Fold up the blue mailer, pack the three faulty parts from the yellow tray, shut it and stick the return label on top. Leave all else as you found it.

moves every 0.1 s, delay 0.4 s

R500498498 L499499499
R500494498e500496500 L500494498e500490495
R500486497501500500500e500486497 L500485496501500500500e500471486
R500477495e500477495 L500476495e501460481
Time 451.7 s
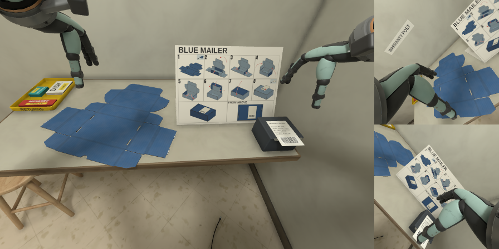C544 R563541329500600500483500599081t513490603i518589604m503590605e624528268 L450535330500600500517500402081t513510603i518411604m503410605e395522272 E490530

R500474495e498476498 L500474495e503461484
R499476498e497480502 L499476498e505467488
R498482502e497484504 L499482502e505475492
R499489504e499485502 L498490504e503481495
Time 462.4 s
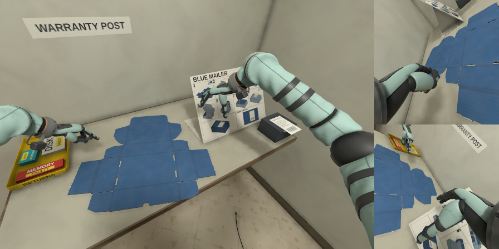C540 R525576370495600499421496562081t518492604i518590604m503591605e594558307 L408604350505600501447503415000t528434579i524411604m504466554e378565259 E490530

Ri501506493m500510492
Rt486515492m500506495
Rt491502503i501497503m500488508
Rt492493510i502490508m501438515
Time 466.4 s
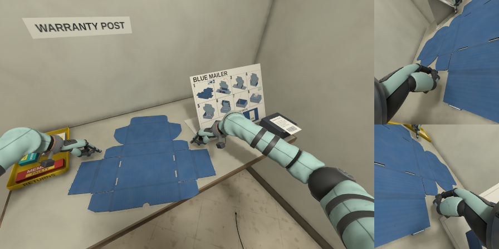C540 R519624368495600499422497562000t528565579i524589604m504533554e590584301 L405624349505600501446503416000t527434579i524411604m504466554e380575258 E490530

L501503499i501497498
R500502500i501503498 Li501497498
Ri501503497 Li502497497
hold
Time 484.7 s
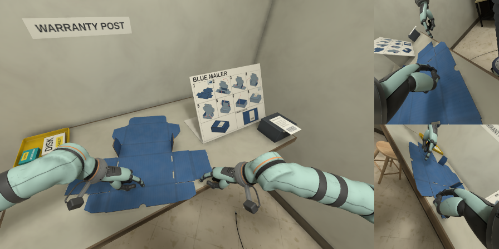C540 R527616318495600499423497563000t528565579i524592602m504533554e617579280 L454618316495600499412495452000t527434579i525408602m504466554e380574259 E490530

L499499500
R499499498
L499499499
R500499499
hold
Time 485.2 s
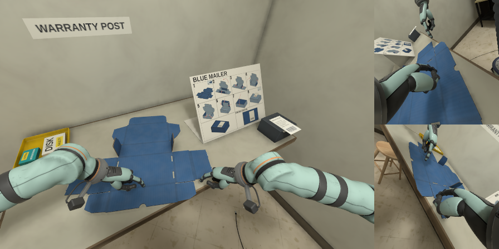C540 R527616318495600499423497563000t528565579i524592602m504533554e617579280 L454618316495600499412495452000t527434579i525408602m504466554e380574259 E490530

hold
R498513499 L500507499
R497526498e493523492 L500515499
R496521498 L500514499
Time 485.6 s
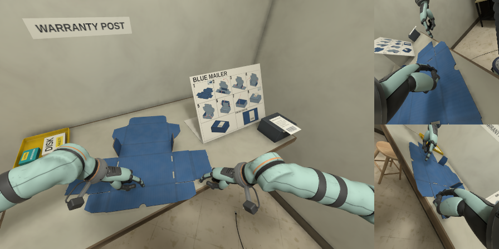C540 R527617318495600499423497563000t528565579i524592602m504533554e617579280 L453618317495600499412495452000t527434579i525408602m504466554e380574259 E490530

R495509498 L500510499
R493502498 L500505499
R491500498 L500502499
R494499498
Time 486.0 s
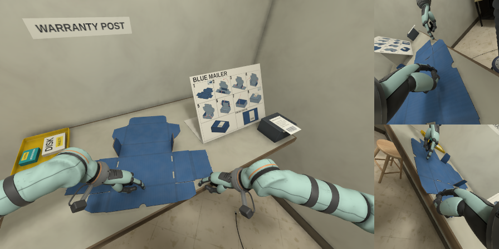C540 R525625318495600499423497563000t528565579i524592602m504533554e615586277 L453624317495600499412495452000t527434579i525408602m504466554e381577258 E490530

R497498499 Li499501501
R499493499i500501500 L500500499500500501500
R499488499
R498484499
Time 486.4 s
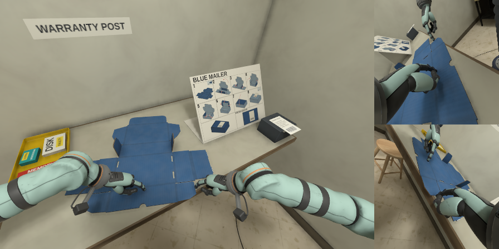C539 R523626317495600500423496563000t528565579i524592602m504533554e613588279 L453625317496600499412496452000t527434579i525407601m504466554e381578258 E490530

R495483499
R492483499
R491483498
R491486497
